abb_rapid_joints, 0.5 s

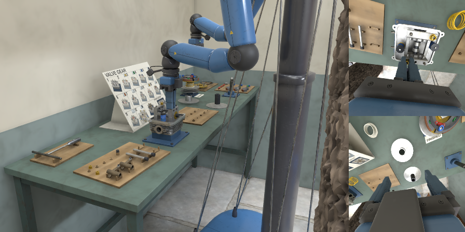R joints 20 28 81 0 -108 -20, 562 -393 265, 0 0 -100, 0 -100 0, 94. L joints -6 -22 118 0 -97 -165, 301 192 155, 0 0 -100, 15 -99 0, 9. Torso joints 845. Base. Camera -435 1143 484, 58 -76 -30, -80 -60 0
T_ROB_R: MoveAbsJ [20.2,27.6,80.5,0.0,-108.1,-20.3], vmax, fine, tool0;
T_ROB_R: g_MoveTo 94.0;
T_ROB_L: MoveAbsJ [-6.4,-21.5,118.3,-0.2,-96.6,-165.0], vmax, fine, tool0;
T_ROB_L: g_MoveTo 8.9;
Set_torso [845.0];
Set_base [0.0,0.0,0.0];

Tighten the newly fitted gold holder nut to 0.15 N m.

T_ROB_L: MoveAbsJ [-6.5,-21.6,118.2,-0.2,-96.5,-165.0], vmax, fine, tool0;
T_ROB_L: g_MoveTo 23.9;
Set_base [0.0,-0.1,0.0];
